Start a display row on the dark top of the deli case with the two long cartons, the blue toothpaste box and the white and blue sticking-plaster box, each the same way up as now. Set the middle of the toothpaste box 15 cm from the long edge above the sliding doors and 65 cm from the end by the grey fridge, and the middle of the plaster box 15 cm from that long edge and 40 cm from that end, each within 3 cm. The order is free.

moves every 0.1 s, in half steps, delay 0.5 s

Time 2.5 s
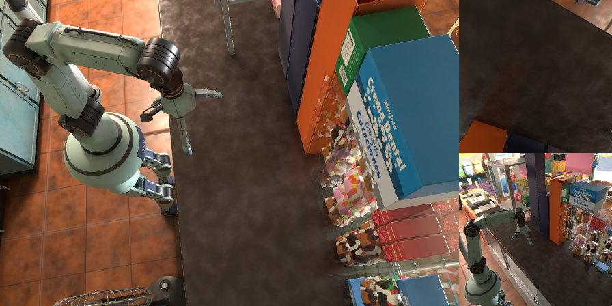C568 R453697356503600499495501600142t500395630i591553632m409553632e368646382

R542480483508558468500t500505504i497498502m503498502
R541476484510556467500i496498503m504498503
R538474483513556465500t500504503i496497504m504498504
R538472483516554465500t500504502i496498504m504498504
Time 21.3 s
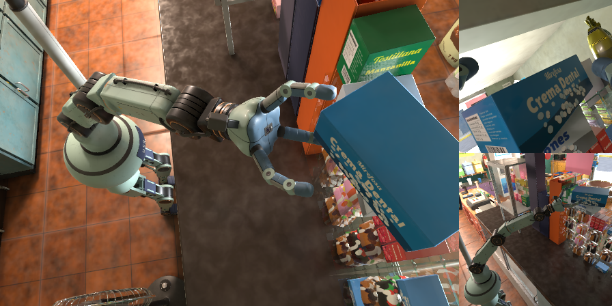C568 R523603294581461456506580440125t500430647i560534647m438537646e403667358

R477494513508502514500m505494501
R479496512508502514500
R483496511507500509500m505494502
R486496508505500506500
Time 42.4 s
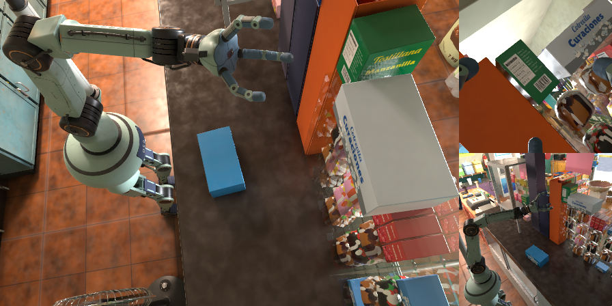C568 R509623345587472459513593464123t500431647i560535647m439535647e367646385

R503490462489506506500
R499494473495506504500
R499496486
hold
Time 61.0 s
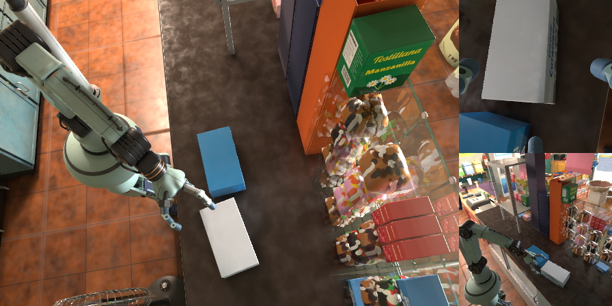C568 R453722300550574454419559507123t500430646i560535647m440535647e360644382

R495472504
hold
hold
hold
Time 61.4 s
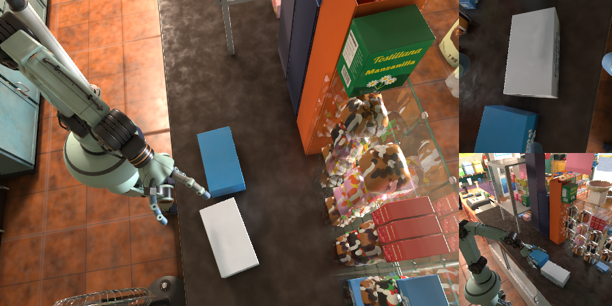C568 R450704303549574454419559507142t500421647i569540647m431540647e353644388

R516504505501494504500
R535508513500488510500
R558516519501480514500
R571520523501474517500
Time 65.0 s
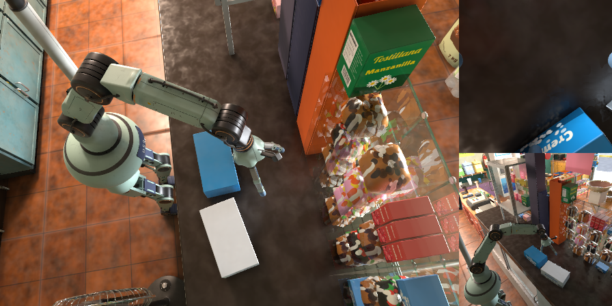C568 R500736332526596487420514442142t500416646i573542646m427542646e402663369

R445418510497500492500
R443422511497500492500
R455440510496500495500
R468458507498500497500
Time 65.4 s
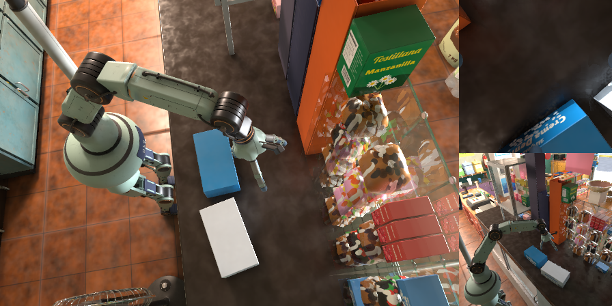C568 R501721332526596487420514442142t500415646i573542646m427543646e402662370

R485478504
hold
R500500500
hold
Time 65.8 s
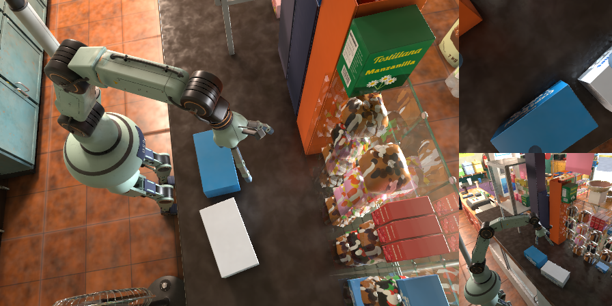C568 R490703334532594485421518442142t500415646i573542646m427542646e388654374

hold
hold
hold
hold
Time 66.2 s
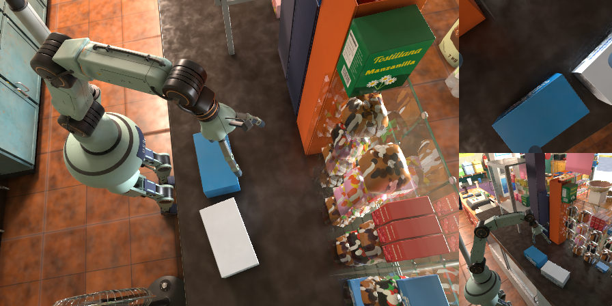C568 R486697335534593484421519442142t500415646i573542646m427542646e383651376

hold
hold
hold
hold
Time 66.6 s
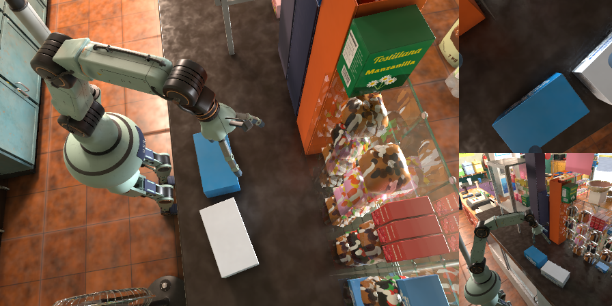C568 R486697335533593484421518442142t500415646i573542646m427542646e383651376

hold
hold
hold
hold
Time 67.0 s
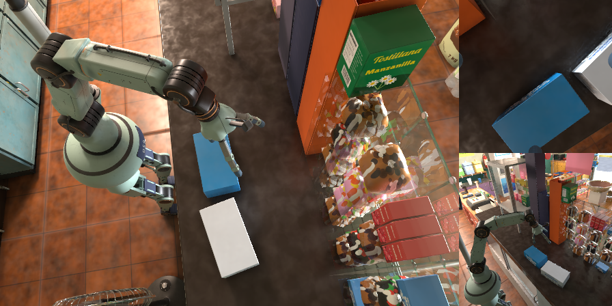C568 R486697335533593484421518442142t500415646i573542646m427542646e383651376

done
